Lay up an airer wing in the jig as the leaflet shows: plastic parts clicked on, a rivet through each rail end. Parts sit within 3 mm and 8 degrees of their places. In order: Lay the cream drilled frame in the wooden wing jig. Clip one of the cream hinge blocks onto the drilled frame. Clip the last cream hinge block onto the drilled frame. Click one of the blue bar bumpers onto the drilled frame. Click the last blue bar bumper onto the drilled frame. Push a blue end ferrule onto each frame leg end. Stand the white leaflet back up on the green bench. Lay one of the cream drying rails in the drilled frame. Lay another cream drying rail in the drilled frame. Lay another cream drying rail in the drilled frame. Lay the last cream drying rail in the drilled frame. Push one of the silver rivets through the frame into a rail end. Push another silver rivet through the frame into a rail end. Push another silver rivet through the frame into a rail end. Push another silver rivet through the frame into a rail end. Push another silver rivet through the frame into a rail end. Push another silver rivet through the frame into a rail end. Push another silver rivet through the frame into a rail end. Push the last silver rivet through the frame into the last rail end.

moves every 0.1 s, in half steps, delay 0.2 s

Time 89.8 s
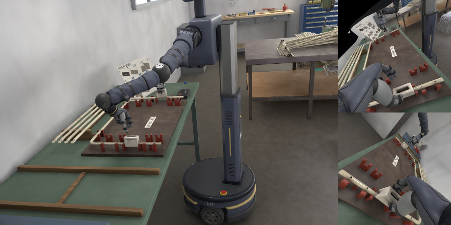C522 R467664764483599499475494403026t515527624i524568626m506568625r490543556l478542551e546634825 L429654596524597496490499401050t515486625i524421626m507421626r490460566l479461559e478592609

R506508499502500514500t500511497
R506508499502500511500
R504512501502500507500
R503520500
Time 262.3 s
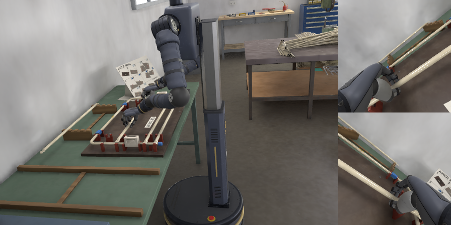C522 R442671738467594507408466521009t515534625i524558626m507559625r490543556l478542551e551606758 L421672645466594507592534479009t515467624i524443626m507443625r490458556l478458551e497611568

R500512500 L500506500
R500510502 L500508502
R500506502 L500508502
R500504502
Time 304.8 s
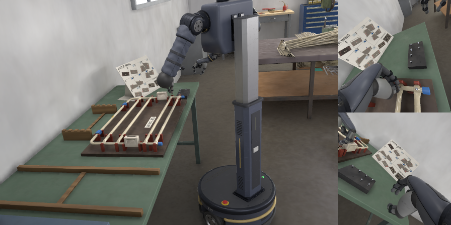C522 R541655830466594508408466521032t515524624i523570625m506570625r490540566l479539560e645577807 L486666760508600502534500406000t515461624i521446625m504448624r490460566l478461560e481614655

L500510497
L501510498
L502508501
L500506500
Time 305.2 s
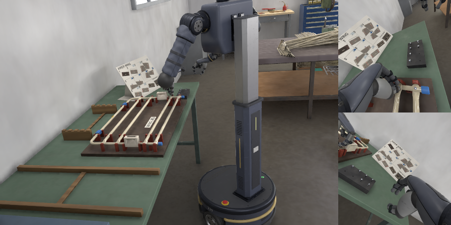C522 R541655830467594508408466521032t515524624i523570625m506570625r490540566l479539560e645577807 L486668759508600503534500406000t515461624i521446625m504448624r490460566l478461560e482614655

hold
hold
L500500500
hold
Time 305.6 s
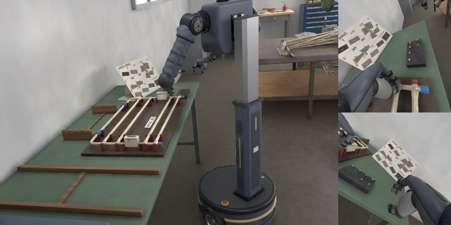C522 R541655830466594508408466521032t515524624i523570625m506570625r490540566l479539560e645577807 L486670759508600503533500406000t515461624i521446625m504448624r490460566l478461560e482615655

hold
L499502502
L500506503
L500506503
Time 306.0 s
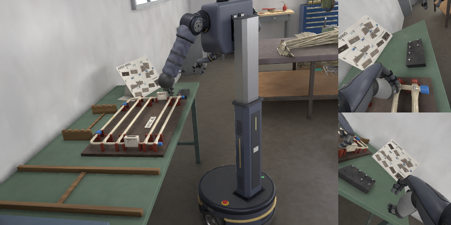C522 R541655830466594508408466521032t515524624i523570625m506570625r490540566l479539560e645577807 L486670759508600503534500406000t515461624i521446625m504448624r490460566l478461560e482615655

hold
hold
L500498500t500503500i502497500m501497501
L500496500t500508500i503492500m502490502
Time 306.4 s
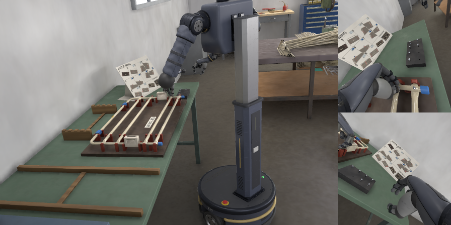C522 R541655830467594508408466521032t515524624i523570625m506570625r490540566l479539560e645577807 L486671760508600503534500406000t515461624i521446625m504448624r490460566l478461560e482615656

L498494499
L498494499
hold
hold
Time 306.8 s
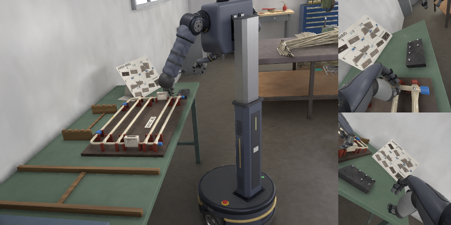C522 R541655830466594508408466521032t515524624i523570625m506570625r490540566l479539560e645577807 L486670760508600503534500406012t515467624i523440625m506440625r490460566l478461560e482615655

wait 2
L500494500t500497499i500501500m500502499
L500486500t500492498i500503499m500504498r500500498l501500498
L500466500t500497500i500501500m500501500r499500500l501500500
L504448505501502498500t500494498i500502499m500503499r500500499l500500499
